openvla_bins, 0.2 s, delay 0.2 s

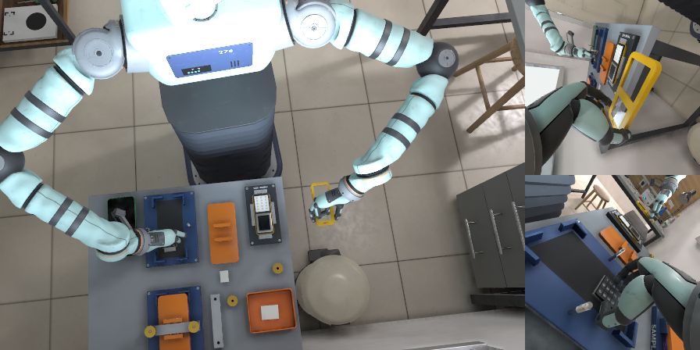R -249 174 1158, 0 26 97, 99 -11 3, 21, tips 13 15 90, 14 60 91, 5 37 61. L 163 111 1115, 5 70 71, 99 -10 3, 28, tips 13 -12 104, 13 -68 105, 5 -38 52. Camera 1179, 0 -26 -97

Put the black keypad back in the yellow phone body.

128 127 125 128 128 128 20 128 129 128 127 127 128 128 128 127 128 128 128 128 128 128 43 128 128 128 128 128 128 128 128 128
